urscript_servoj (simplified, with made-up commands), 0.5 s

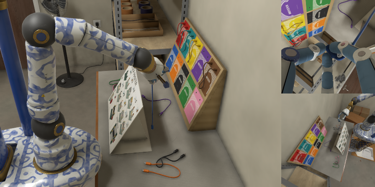R joints -50 -2 -38 121 -119 -40 -28, 519 228 354, 36 66 -66, -93 19 -31, 9, tips 0 -13 146, 11 5 147, -11 5 148. Torso joints 585. Base. Camera 330 -770 963, 9 81 -57, 99 -12 -1
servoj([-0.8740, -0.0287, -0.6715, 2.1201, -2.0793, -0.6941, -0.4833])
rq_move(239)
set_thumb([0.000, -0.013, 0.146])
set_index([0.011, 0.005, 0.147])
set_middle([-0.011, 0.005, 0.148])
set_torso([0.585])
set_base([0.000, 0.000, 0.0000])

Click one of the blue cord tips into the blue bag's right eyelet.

servoj([-0.8813, -0.0382, -0.6609, 2.1329, -2.0768, -0.6625, -0.4577])
rq_move(255)
set_thumb([0.000, -0.013, 0.147])
set_index([0.001, 0.004, 0.143])
set_middle([-0.002, 0.004, 0.144])
